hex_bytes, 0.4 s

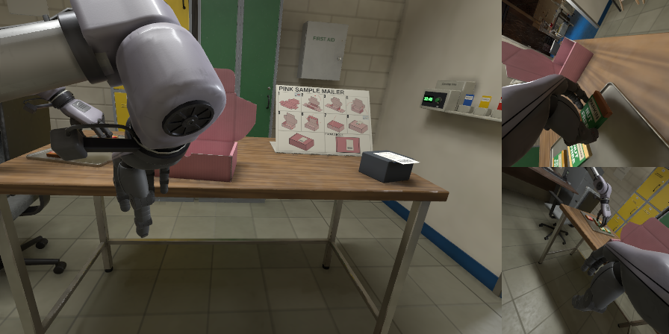R -150 196 326, -7 99 9, -57 -12 81, 50, tips 15 15 124, 23 79 126, 5 79 126, -14 80 121, -35 80 109. L -490 240 823, 5 94 34, -99 0 15, 50, tips 15 -15 124, 24 -83 125, 5 -78 126, -12 -41 58, -27 -38 54. Base. Camera 1097, 2 33 94, 100 -6 0

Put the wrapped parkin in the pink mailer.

8008008008008008007AF8008008008008008008008008008008008008008008008E43745967407F860EA1A8008008008008008008008008008008008007FD7F47F4800800800
